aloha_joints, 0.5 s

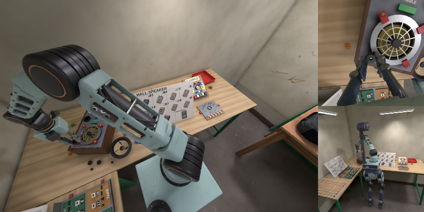R joints -42 46 16 83 -14 53 54, 380 458 954, 0 0 -100, 13 -99 0, 23. Torso joints 419. Base. Head -24 52. Camera -11 104 1548, 56 -25 -79, -41 -91 0
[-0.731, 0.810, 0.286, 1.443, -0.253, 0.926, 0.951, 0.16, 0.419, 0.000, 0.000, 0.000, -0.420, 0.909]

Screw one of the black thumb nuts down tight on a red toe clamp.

[-0.897, 0.789, 0.033, 1.443, -0.032, 0.906, 1.884, 0.10, 0.420, 0.000, 0.000, 0.000, -0.419, 0.908]
